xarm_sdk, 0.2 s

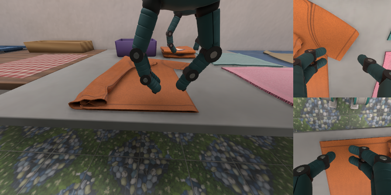R 329 11 51, -1 0 -100, -14 99 1, 24, tips 0 -21 146, 12 20 147, -12 20 147. L 581 -38 71, 1 -10 -99, 15 -98 10, 59, tips 0 39 145, 12 -38 147, -12 -38 147. Base. Head 11 34. Camera 181 17 117, 81 16 -56, 20 -98 0
right.set_servo_cartesian([329.0, 10.9, 50.9, 179.7, -0.7, -171.8])
right.set_gripper_position(164)
right.move_thumb(0.0, -21.4, 145.6)
right.move_index(11.5, 20.2, 146.5)
right.move_middle(-11.5, 20.0, 146.6)
left.set_servo_cartesian([581.4, -37.8, 70.6, 174.2, 0.1, 8.7])
left.set_gripper_position(400)
left.move_thumb(0.0, 38.7, 145.4)
left.move_index(11.5, -37.9, 146.8)
left.move_middle(-11.5, -37.5, 146.8)
base.move(0.0, 0.0, 0.0)
head.move(11.5, 34.4)

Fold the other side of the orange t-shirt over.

right.set_servo_cartesian([328.9, 11.5, 50.8, 179.7, -0.7, -171.8])
right.set_gripper_position(167)
right.move_thumb(0.0, -21.3, 145.7)
right.move_index(11.5, 20.5, 147.0)
right.move_middle(-11.5, 19.6, 146.3)
left.set_servo_cartesian([581.5, -37.0, 70.6, 174.2, 0.1, 8.7])
left.set_gripper_position(402)
left.move_thumb(0.0, 39.0, 145.4)
left.move_index(11.5, -37.6, 146.7)
left.move_middle(-11.5, -37.7, 146.8)
base.move(3.6, -21.2, 0.0)
head.move(11.3, 34.4)
